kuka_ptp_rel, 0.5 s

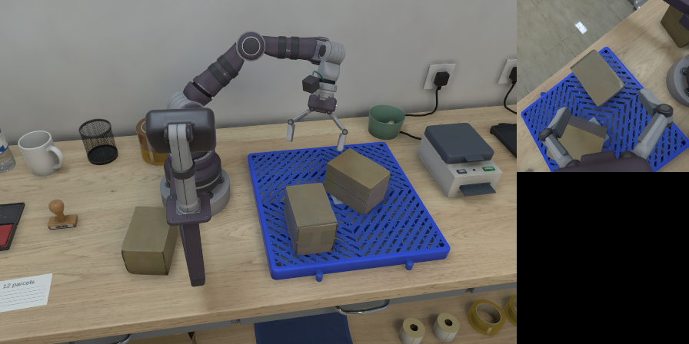R joints -21 46 -36 63 69 83 -143, 254 -116 218, -25 -49 -83, -91 41 2, 92. Camera 32 -794 757, 12 75 -66, 99 -15 1

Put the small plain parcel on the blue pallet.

PTP_REL {A1 -8.33, A2 -3.70, A3 -24.73, A4 14.07, A5 -2.45, A6 11.29, A7 2.12}
